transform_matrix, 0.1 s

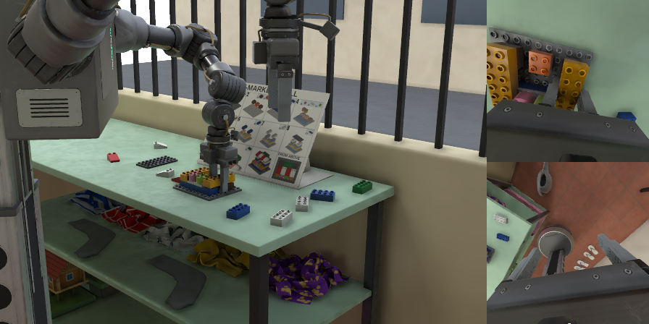R 459 -293 364, 0 0 -100, 0 -100 0, 110. L 384 318 22, 0 0 -100, 63 -77 0, 31. Base. Camera 302 -1313 560, 9 96 -27, 100 -9 0
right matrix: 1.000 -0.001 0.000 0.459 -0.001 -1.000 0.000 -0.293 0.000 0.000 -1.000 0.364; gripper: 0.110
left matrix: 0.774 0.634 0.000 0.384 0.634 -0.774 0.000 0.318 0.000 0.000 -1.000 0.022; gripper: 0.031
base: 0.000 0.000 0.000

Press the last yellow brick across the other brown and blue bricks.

right matrix: 1.000 -0.001 -0.001 0.459 -0.001 -1.000 -0.001 -0.292 -0.001 0.001 -1.000 0.364
left matrix: 0.774 0.634 0.002 0.383 0.634 -0.774 0.001 0.319 0.002 0.000 -1.000 0.020; gripper: 0.046
